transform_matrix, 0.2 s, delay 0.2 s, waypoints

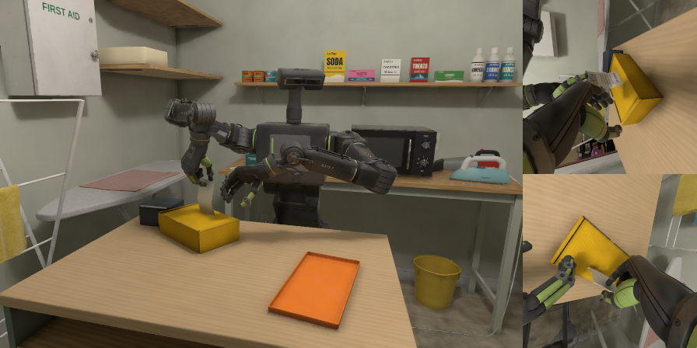R 454 -201 180, -63 15 -76, 58 -56 -59, 3, tips 15 34 124, 16 60 125, 6 44 74, -10 40 66, -21 39 60. L 506 -86 137, 56 -38 -73, 50 86 -7, 47, tips 15 -16 124, 21 -78 126, 4 -78 125, -13 -78 122, -28 -80 109. Base. Camera 1465 253 445, -94 -25 -21, -26 96 1
right matrix: 0.518 0.579 -0.630 0.454 0.814 -0.560 0.154 -0.201 -0.263 -0.592 -0.761 0.180; gripper: 0.003; thumb: 0.015 0.034 0.124; index: 0.016 0.060 0.125; middle: 0.006 0.044 0.074; ring: -0.010 0.040 0.066; little: -0.021 0.039 0.060
left matrix: -0.662 0.498 0.561 0.506 0.327 0.865 -0.382 -0.086 -0.675 -0.069 -0.735 0.137; gripper: 0.047; thumb: 0.015 -0.016 0.124; index: 0.021 -0.078 0.126; middle: 0.004 -0.078 0.125; ring: -0.013 -0.078 0.122; little: -0.028 -0.080 0.109
base: 0.000 0.000 0.000

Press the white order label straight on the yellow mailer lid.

right matrix: 0.517 0.585 -0.625 0.454 0.817 -0.555 0.156 -0.201 -0.256 -0.591 -0.765 0.188; index: 0.015 0.061 0.126; middle: 0.006 0.044 0.073
left matrix: -0.665 0.496 0.558 0.505 0.326 0.865 -0.381 -0.087 -0.672 -0.072 -0.737 0.136; gripper: 0.048; thumb: 0.015 -0.015 0.124; index: 0.021 -0.078 0.125; ring: -0.013 -0.079 0.122
base: 0.000 0.000 0.001
